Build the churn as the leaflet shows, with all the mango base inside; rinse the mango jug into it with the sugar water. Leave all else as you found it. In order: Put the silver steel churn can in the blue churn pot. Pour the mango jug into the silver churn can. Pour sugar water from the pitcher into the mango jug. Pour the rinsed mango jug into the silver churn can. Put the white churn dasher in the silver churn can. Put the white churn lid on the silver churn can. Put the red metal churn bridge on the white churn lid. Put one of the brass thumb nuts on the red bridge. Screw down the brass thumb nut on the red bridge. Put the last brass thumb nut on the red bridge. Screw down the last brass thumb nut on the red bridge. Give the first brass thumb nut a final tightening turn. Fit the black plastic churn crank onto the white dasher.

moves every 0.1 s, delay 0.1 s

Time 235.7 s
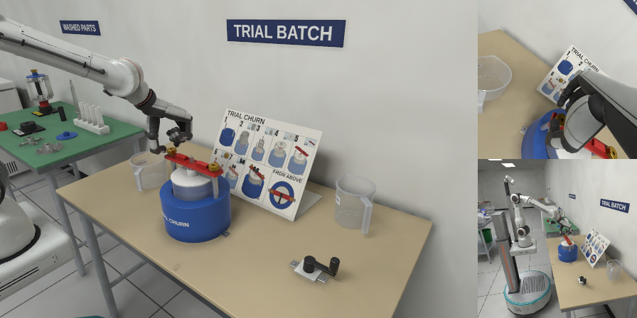C526 R442607480500600500562500579015t526541654i525593656m509562606r486558593l470556585e341504403

R496499485t498498500
R503500485t498497501
R510500486t499498501
R515501486i499496499
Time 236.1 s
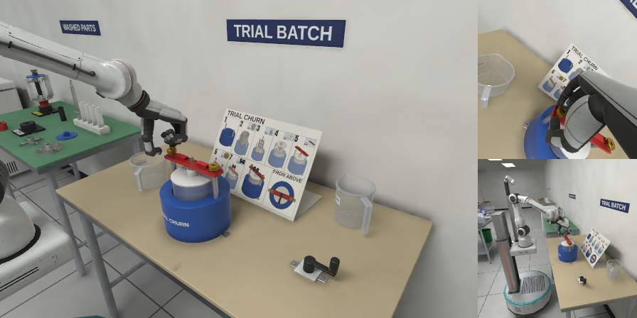C526 R441607475501600501562499579019t524540654i525599658m509562606r486558593l470556585e339504403

R516501489i500493498
R514501497i500492498
R511501505i501494498
R508500511i500498500
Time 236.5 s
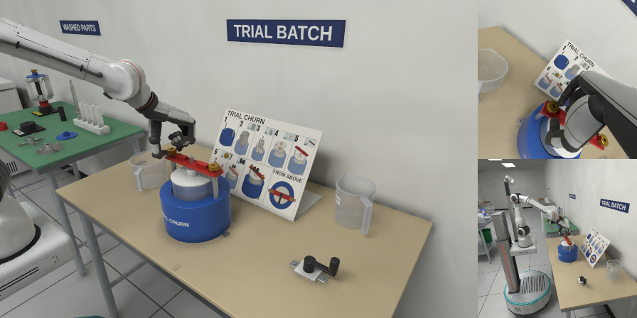C526 R448607472500600500562500579017t524539655i524593656m509562606r486558593l470556585e345504405

R504499514i500501500
R497499514
R489500513i500502500
R484500513t504505498
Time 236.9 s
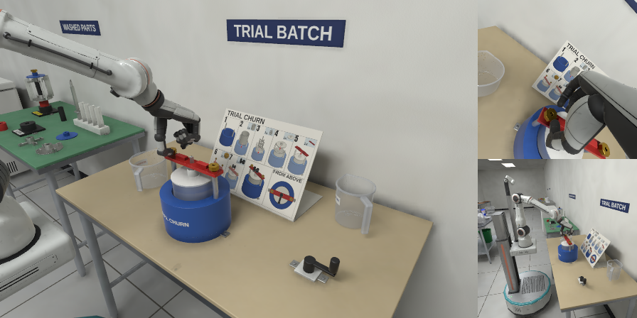C526 R448607477500600500561500579022t520534656i524593656m509562606r486558593l470556585e346504406

R483500510t506508498
R486500503t505510497
R488500494
R491500488t500501500
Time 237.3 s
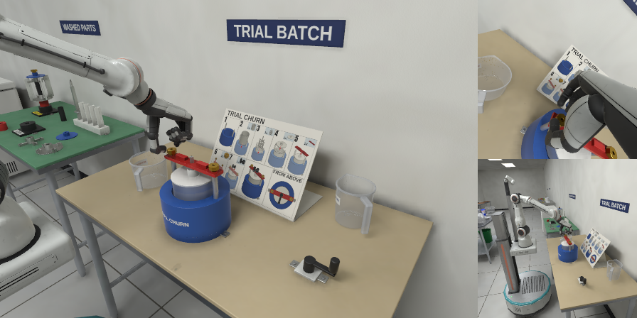C526 R442607480500600500562500579015t526541654i524594656m509562606r486558593l470556585e341504403

R496499486t499498501
R503499486
R510500486
R515501486t499499500
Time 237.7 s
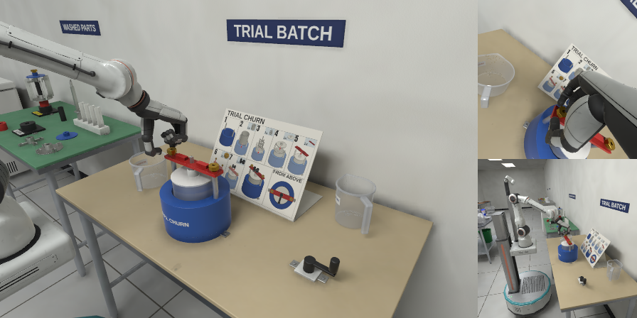C526 R441607475501600501562499579019t525540655i524599657m509562606r486558593l470556585e339504403

R516501490i500493499
R514501497i500492498
R511501503i500494499
R506500504i500498499
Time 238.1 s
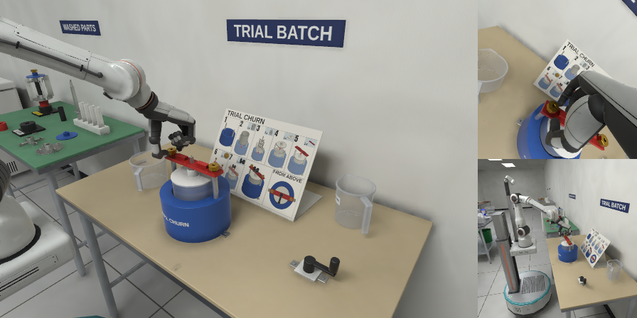C526 R448607472500600500562500579017t524539654i524593656m509562606r486558593l470556585e345504405

Ri500501500
hold
hold
R502499506
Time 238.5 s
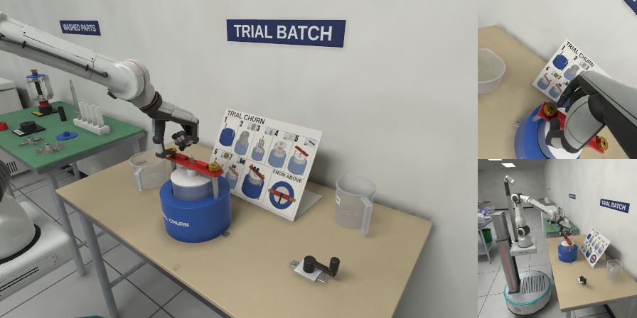C526 R449607473500600500562500579017t524539654i524593656m509562606r486558593l470556585e345504405

R503499512
R498499514
R490500513
R485500513t504504499
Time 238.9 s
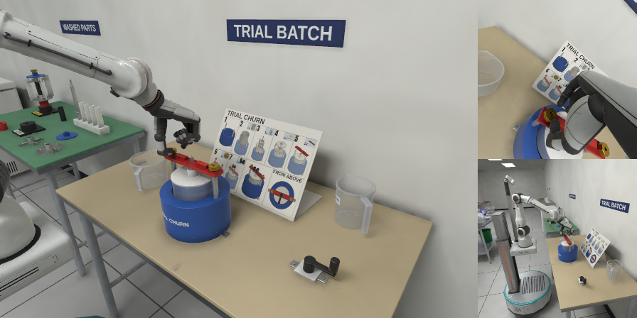C526 R449607477500600500562500579022t520535655i524593656m509562606r486558593l470556585e346504406

R483501511t506507499
R485502504t507509498
R487501497t505509498
R490500489t501502500
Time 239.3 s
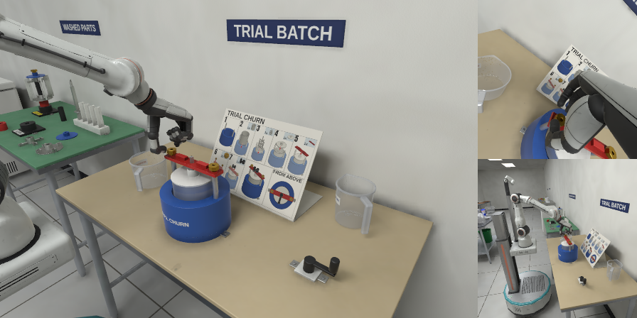C526 R442607480500600500562500579016t526540654i524593656m509562606r486558593l470556585e342504403

R494499486t499498501
R502500485t498497501
R509500486t498498500
R515501486
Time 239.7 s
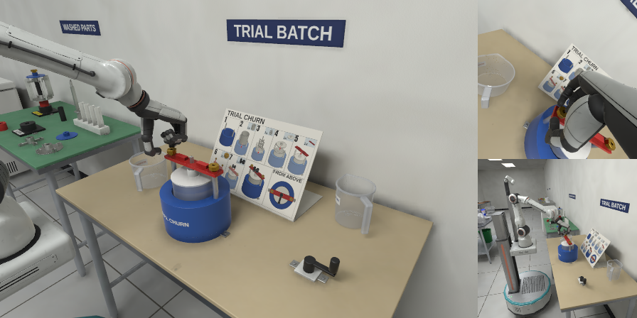C526 R441607475501600501562499579019t525540655i524598657m509562606r486558593l470556585e339504402

R516501488i500494499
R514502495i500493499
R512501504i500494499
R510500510i500497499
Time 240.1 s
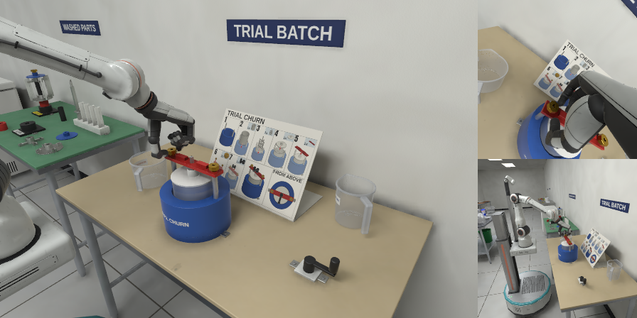C526 R447607472500600500562500579017t524539654i524593656m509562606r486558593l470556585e344504405

R505500513i500501500
R498499514
R490499513
R485500513
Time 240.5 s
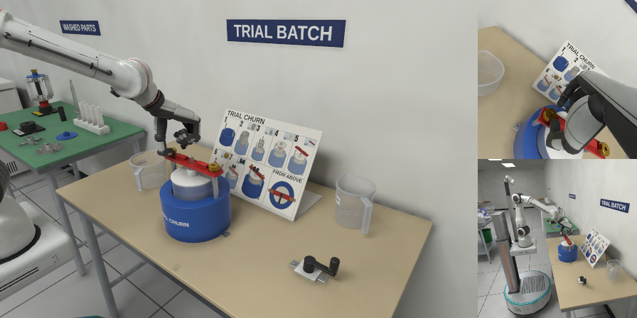C526 R449607477500600500561500579021t520535655i524593656m509562606r486558593l470556585e346504406

R483501511t506507499
R485502504t506508498
R487501497t505509498
R490500489t501502500
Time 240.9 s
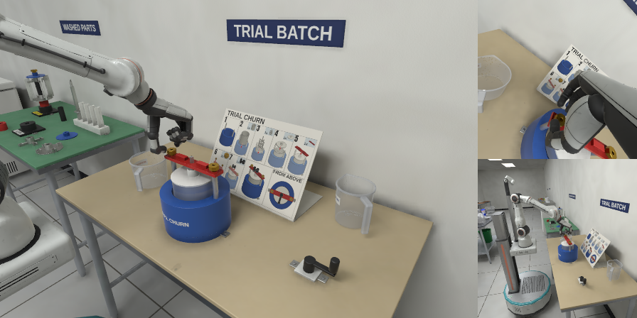C526 R442607480500600500562500579016t525540654i524594656m509562606r486558593l470556585e342504403

R494499486t499499501
R502500485t498497501
R509499486
R515500486
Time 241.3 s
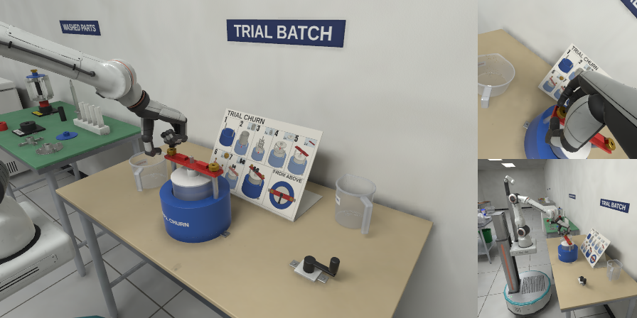C526 R441607475501600501562499579019t525540655i524598658m509562606r486558593l470556585e339504402

R516501488i500494499
R514502495i500492498
R512501504
R510500510
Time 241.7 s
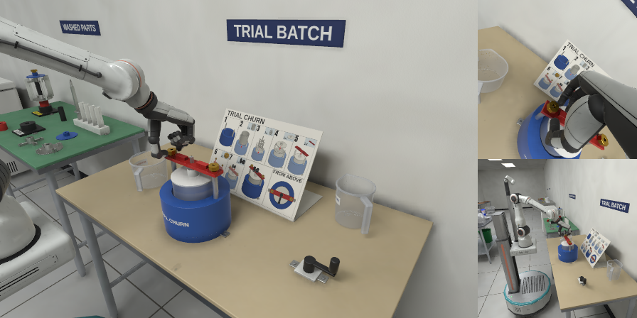C526 R447607472500600500562500579017t524539655i524593656m509562606r486558593l470556585e344504405

R505500513i500501500
R498499514
R490499513
R485500513t503504499
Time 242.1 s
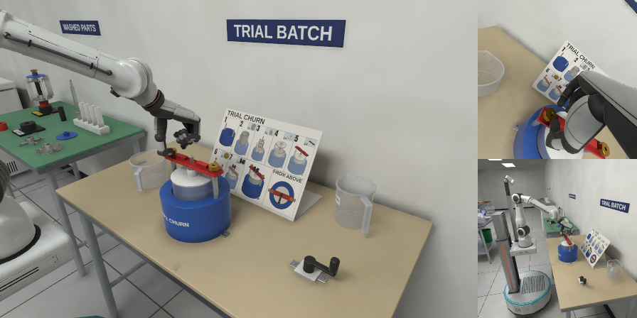C526 R449607477500600500562500579021t520535656i524593656m509562606r486558593l470556585e346504406

R483501511t505507498
R485502504t506509498
R487501496t505509498
R490500489t501502500
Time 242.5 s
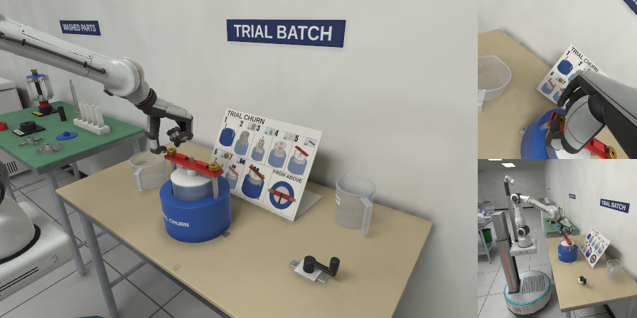C526 R442607480500600500562500579016t525540654i524593656m509562606r486558593l470556585e342504403

R494499486t499499500
R502499486t498497501
R509499486
R515501486
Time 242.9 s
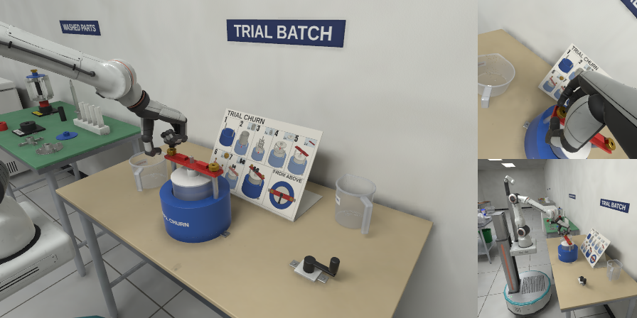C526 R441607475501600501562499579019t525540654i524598658m509562606r486558593l470556585e339504402

R516501488
R514502495i500493499
R512501504i500494499
R510500510i500497500
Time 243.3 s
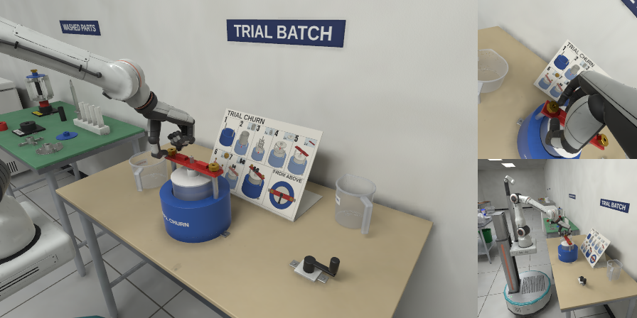C526 R447607472500600500562500579017t524539655i524593656m509562606r486558593l470556585e344504405

R505500513i500501500
R498499514
R490499514
R485500513t503504499
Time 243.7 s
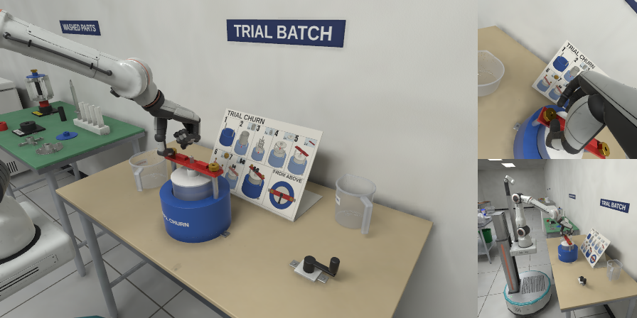C526 R449607477500600500561500579021t520535656i524593656m509562606r486558593l470556585e346504406

R483501510t505507498
R485502504t506509498
R487501497t505509498
R490500489t501502500
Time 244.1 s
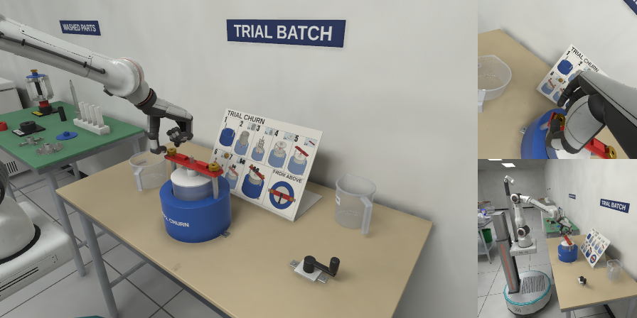C526 R442607480500600500562500579016t525540654i524594656m509562606r486558593l470556585e342504403

R495499486t499498501
R502499485t498497501
R508499487
R508500489
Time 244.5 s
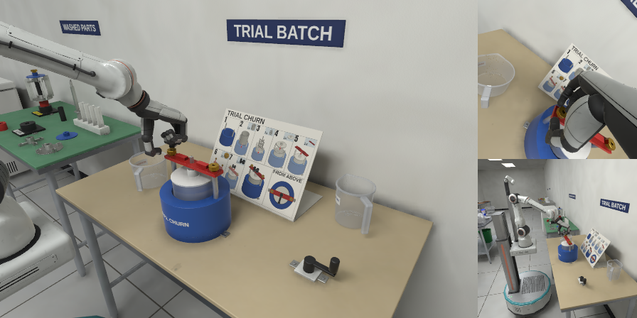C526 R440607475500600501561499579018t525540655i525597657m509562606r486558593l470556585e339504402

hold
R505501493i499494499
R505501493i499493498
Ri499492498
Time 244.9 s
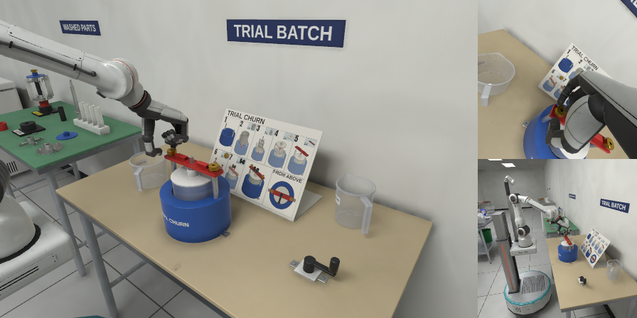C526 R441607475500600500560500580020t524539655i525599657m509562606r486558593l470556585e339504403

R507501492i499491498
R513501488i499490498
R519501487i498490498
R517501493i499489497
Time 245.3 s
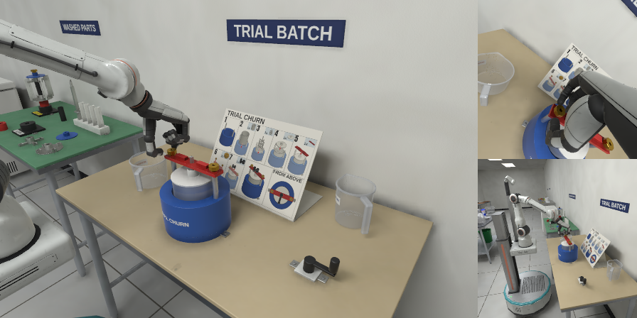C526 R445606473501600500561499579019t524539655i524597657m509562606r486558593l470556585e342504404

R512502504i500492498
R508500511i499499499
R503500513i499504501
R496499514i499506501
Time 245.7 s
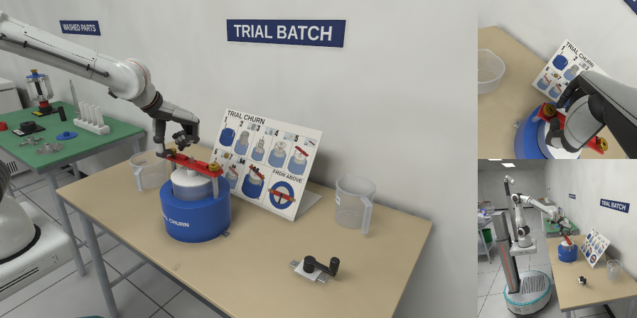C526 R450607475500600500562500579014t524540655i525588655m509562605r486558593l470556585e347504406

R490500514
R484500513t505504499
R481501510t510505499
R481502504t512507498
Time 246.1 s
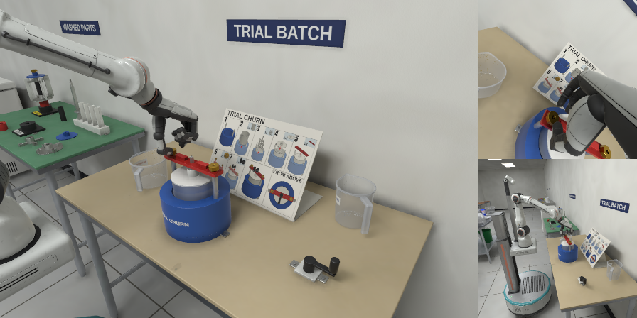C526 R446607479501600500561500579022t513535656i524594656m509562606r486558593l470556585e344504405

R484501498t513509498
R490501490t502502499
R496499485t499499500
R503499484t497497501
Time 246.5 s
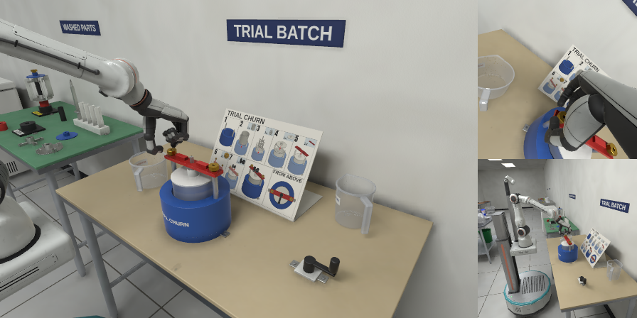C526 R440607477501600500562500579015t527542654i524594656m509562606r486558593l470556585e339504402

R510499486
R518500486
R519501488i499493498
R518501494i499493498
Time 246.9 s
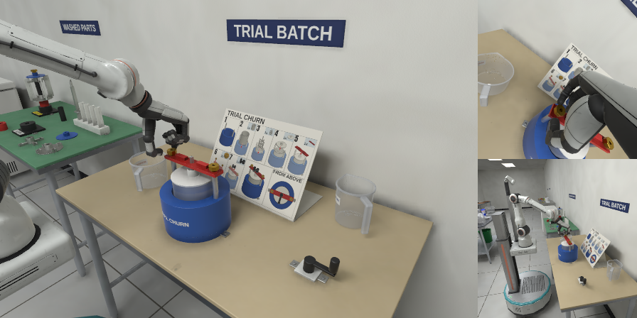C526 R444607473501600500561499579019t525539655i524598657m509562606r486558593l470556585e342504404

R512501502i500495499
R507499503i500498500
Ri500501500
R499499500
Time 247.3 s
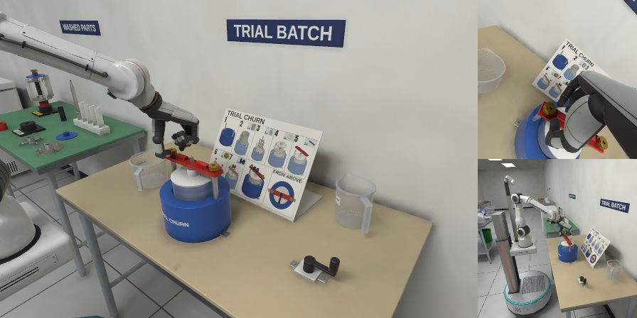C526 R449607473500600500562500579017t525539655i524592656m509562606r486558593l470556585e345504405

hold
hold
R500485500500498500500
R499472500500495500500
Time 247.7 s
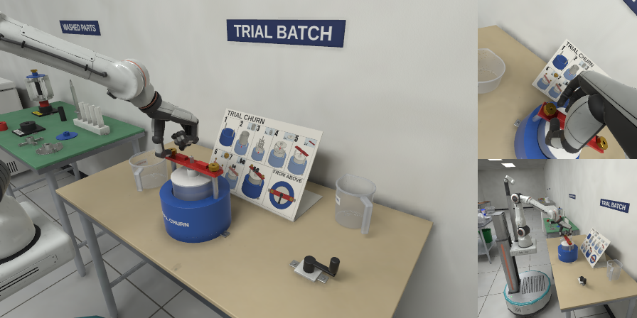C526 R448607473500600500561500579017t524539655i524594656m509562606r486558593l470556585e344504405

R498476501500490500500
R496489502500484501500
R496495503500482501500
R496496502500482501500
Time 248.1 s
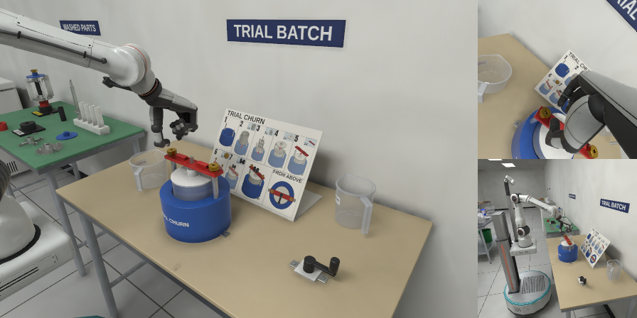C526 R447598474501600500546500589017t524539655i524594656m509562606r486558593l470556585e346504405

R496495502500481501500
R496496502500481501500
R496495502501482501500
R496495502501482501500
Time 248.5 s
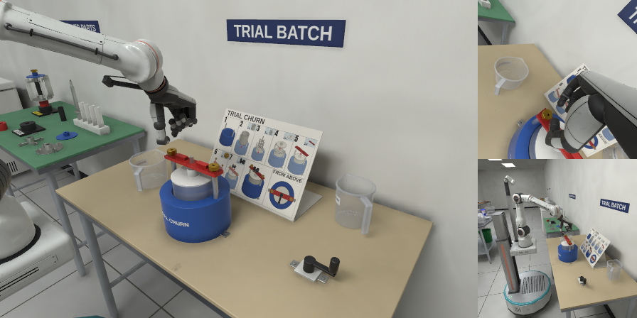C526 R446596475501600500519500598017t524539655i524594656m509562606r486558593l470556585e352504408

R497495502500482501500
R497496502500484501500
R498498501500491501500
hold
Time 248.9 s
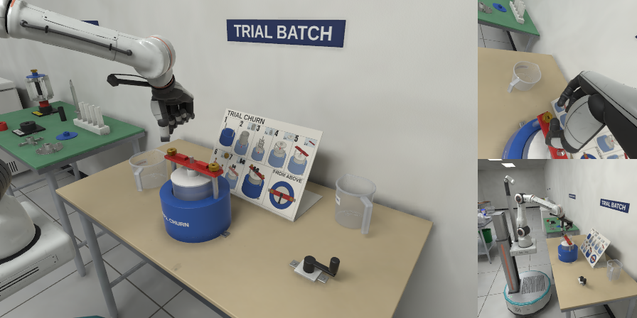C526 R444594476501600500494500600017t524539655i524594656m509562606r486558593l470556585e357504410

R499500500
hold
hold
hold
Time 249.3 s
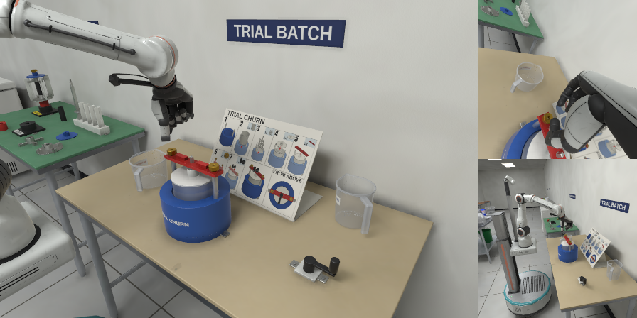C526 R444594476500600500494500600017t524539655i524594656m509562606r486558593l470556585e357505410

Rt500499501i500502503m500500501
Rt500491511i498513514m499501516
Rt499474521i502532522m497513544
Rt499456520i504546517m498554566
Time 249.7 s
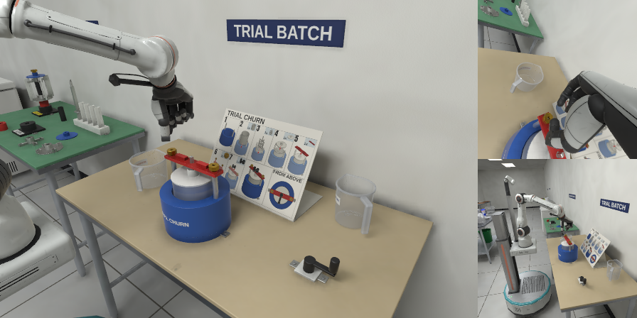C526 R444594476500600500494500600026t524534661i523602666m509561615r486558593l470556585e357505410

Rt499462511i509538507m500583554
Rt498473500i508517500m503573526
Rt498488498i506507499m503538504
Rt498492498m501512499
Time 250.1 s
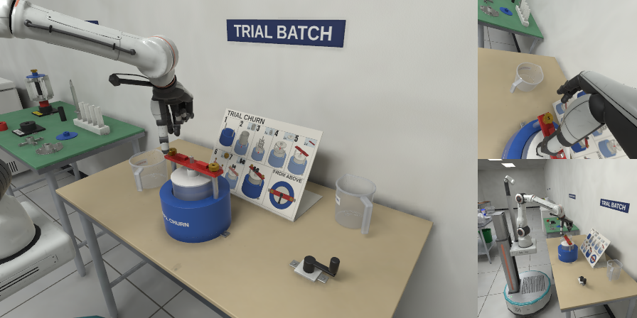C526 R444594476500600500494500600132t522490677i532644679m508643678r486558593l470556585e357505410

hold
Rt501504501i497499500m497497500
Rt503508502i497492502m496486502
Rt504521504i498486503m496486501
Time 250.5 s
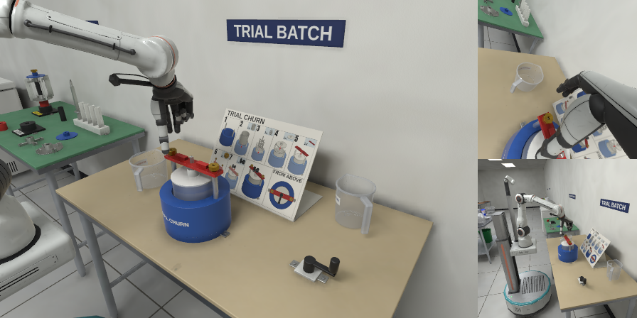C526 R444594476500600500494500600136t522487676i532647677m507646678r486558593l470556585e357505410

Rt504522503i500486503m498486501
Rt503522502i500486503m500486500
Rt502518500i500486502m501486500
Rt502514499i499486501m501487499
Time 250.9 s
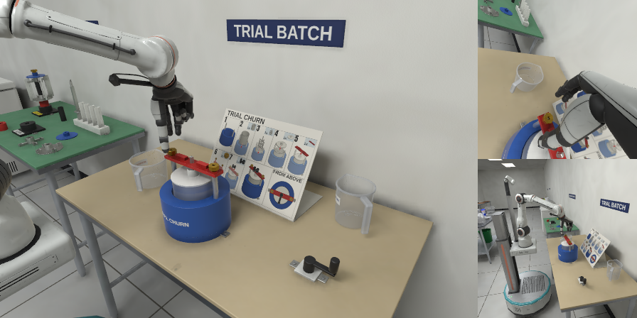C526 R444594476500600500494500600095t526512679i531629681m505627679r486558593l470556585e357505410

Rt501511498i499490500m500488499
Rt501509498i499491500m500489499
Rt501507499i500492500m500490500
Ri500493499m500490500
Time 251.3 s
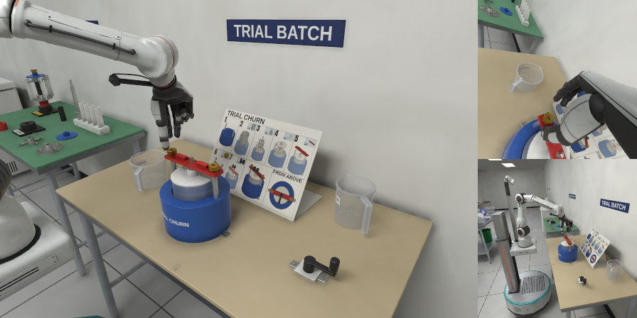C526 R444594476500600500494500600065t528527677i530615682m505611678r486558593l470556585e357505410

Rm500491500
Ri500497499
Rt493500499i503492498m503499500
R500503500t493501499i503490497m504500499
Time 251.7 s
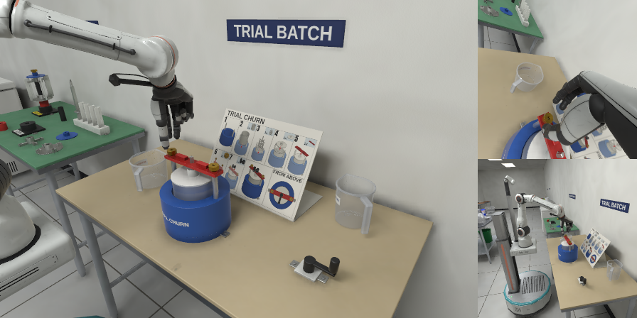C526 R444594476500600500494500600054t528530677i530609681m505601678r486558593l470556585e357505410

R499509500t494505498i503491497m503498499r500500499l500500499
R499512500t498503500i501498499m501498500r500500501l500499500
R499512500t500502500i500499500m500499500r500499500l500500499
R499511500t500505500i500497500m500497500r500500497l500500497
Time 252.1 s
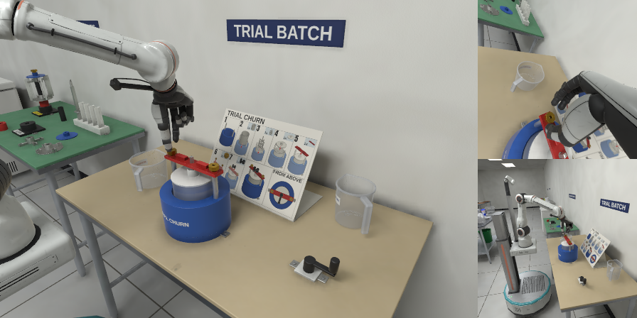C526 R444598476500600500494500600045t521533676i534599678m509600678r486557593l470555584e359505410

R499510500t500499500i500501500m500500501r499500500l500500501
R500506500t500499500m500501500
hold
Rr500500501l501500500
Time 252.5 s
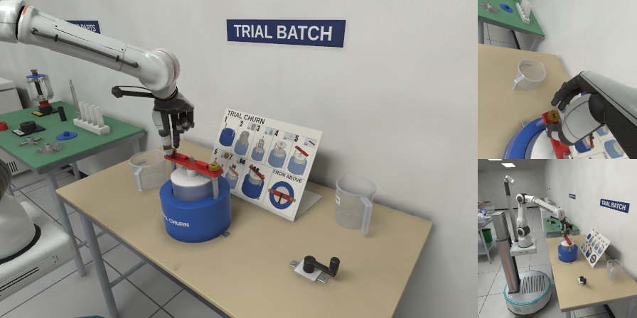C526 R444602476500600500494500600045t521533676i534600678m509600678r486557593l469555585e360505410

hold
Rm500499500
Rt500504500i500496500m500496500
hold
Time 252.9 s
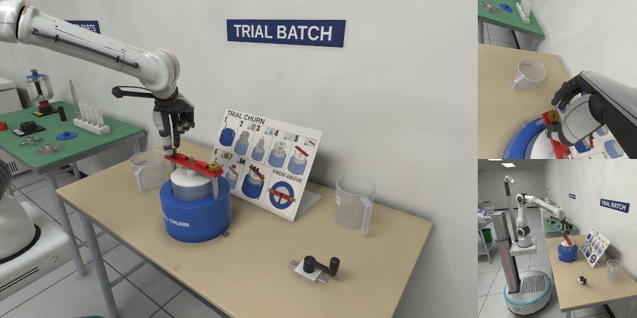C526 R444602476500600500494500600046t521533676i534600678m509600678r486557594l470555585e360505410

Rt500504500i500496500m500496500
Rt500503500i500496500m500496500
Rt500503500i500496500m500496500
Rt500503500i500496500m500496500
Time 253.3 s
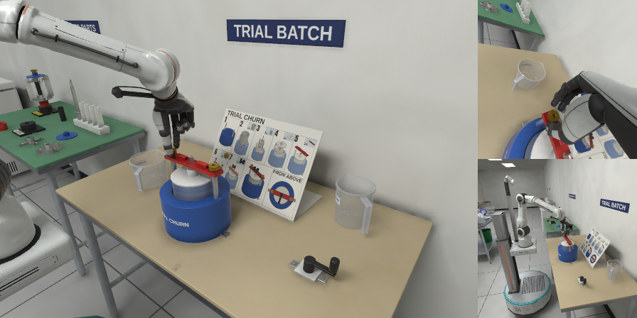C526 R444602476500600500494500600036t522538676i534595678m509595678r486557594l470555585e360505410

Rt500503500i500496500m500496500
Rt500503500i500496500m500496500
Rt500504500i500496500m500496500
Rt500504500i500495500m500496500
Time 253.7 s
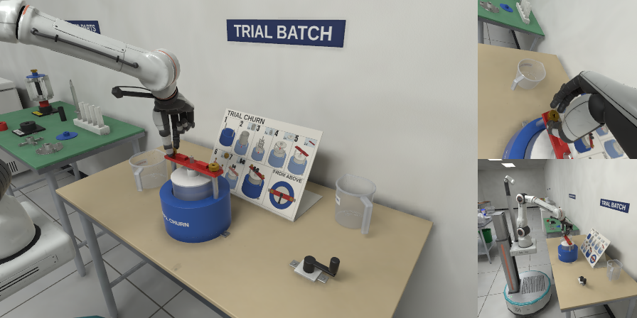C526 R444602476500600500494500600027t522541676i534590678m509590678r486557594l470555585e360505410

Rt499504500i500495500m500496500
Rt499499500i500495500m500495500
Ri500495500m500501500
Rt501509498i499497499m500497498r500500499
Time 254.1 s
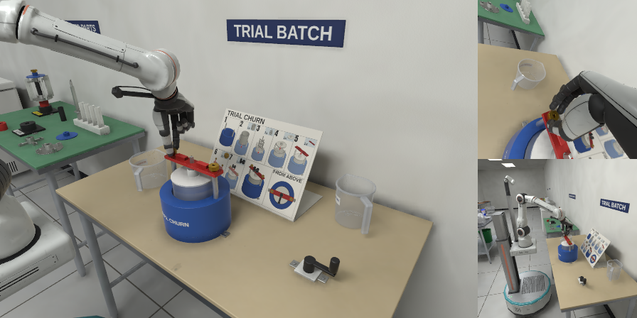C526 R444602476500600500494500600022t521542677i534585678m509586678r486557594l470555585e360505410

Rt502522494i498492497m499492496r500500496l500501497
Rt503529491i498489496m499487495l501500496
Rt502523493i498490496m499490496r500500496l501501496
Rt502523493i498489496m500489496r500500496l501501496
